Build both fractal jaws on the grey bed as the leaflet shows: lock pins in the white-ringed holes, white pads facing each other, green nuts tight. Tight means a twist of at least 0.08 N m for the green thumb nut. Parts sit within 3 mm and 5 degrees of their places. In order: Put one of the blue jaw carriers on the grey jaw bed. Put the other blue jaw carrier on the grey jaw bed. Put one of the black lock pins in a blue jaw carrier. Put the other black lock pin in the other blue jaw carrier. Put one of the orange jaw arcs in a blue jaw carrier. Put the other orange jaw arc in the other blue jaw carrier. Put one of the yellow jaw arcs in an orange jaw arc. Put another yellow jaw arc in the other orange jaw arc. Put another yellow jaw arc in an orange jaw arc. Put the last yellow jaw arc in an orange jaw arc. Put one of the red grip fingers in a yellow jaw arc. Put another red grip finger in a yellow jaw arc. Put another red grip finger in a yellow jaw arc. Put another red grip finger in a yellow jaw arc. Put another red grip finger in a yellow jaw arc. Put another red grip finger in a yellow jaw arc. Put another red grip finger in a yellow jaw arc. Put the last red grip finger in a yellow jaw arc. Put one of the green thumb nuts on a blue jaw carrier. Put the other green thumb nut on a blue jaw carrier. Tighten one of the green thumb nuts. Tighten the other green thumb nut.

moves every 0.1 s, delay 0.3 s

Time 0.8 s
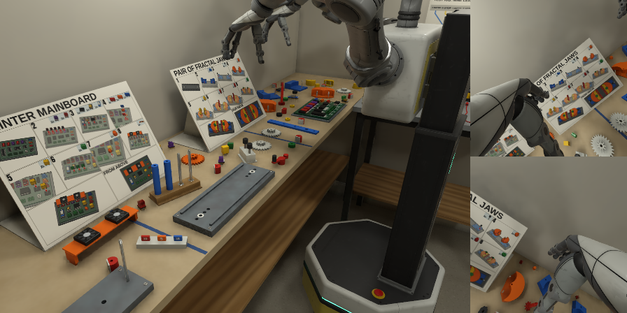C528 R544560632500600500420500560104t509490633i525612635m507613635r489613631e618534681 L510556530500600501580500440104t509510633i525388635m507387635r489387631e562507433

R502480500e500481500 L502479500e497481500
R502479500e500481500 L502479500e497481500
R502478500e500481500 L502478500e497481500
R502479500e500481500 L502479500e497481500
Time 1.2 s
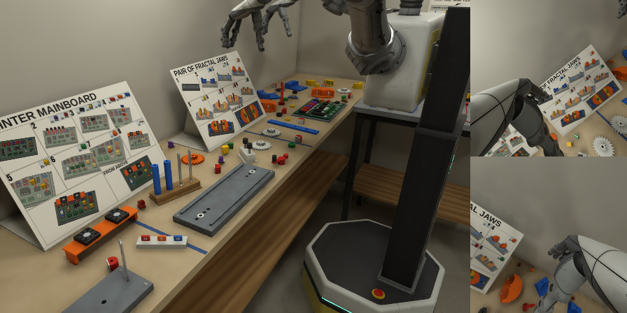C528 R544551632500600500420500560104t509490633i525612635m507613635r489613631e618525681 L510547530501600501580500440104t509510633i525388635m507387635r489387631e562498433

R501479500e500481500 L502479499e497481500
R501479501e500480500 L502479500e497480500
R502479500e500480500 L501478500e497480501
R502481500e500482500 L501480500e497481501
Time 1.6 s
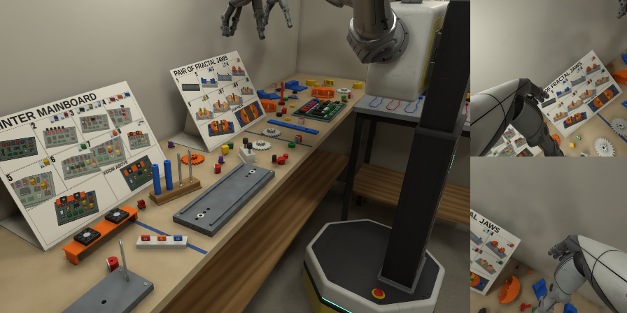C528 R544542632500600500420500560104t509490633i525612635m507613635r489613631e618516681 L510538530500600501580500440104t509510633i525388635m507387635r489387631e562489433

R502485500e499485501 L502485500e497482500
R502491500e499491501 L502492500e497487500
Le496496500
hold
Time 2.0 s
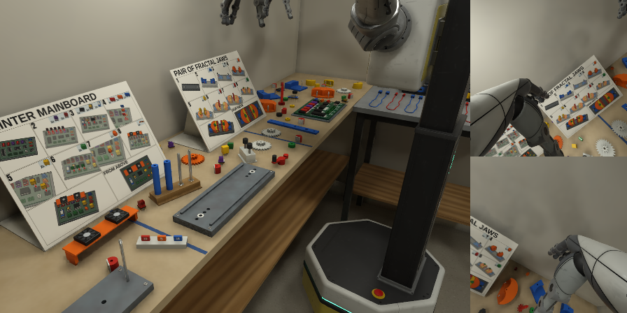C528 R544534632500600500420500560104t509490633i525612635m507613635r489613631e618508681 L510530530500600501580500440104t509510633i525388635m507387635r489387631e562481433

R501499501 L502498500
hold
hold
hold
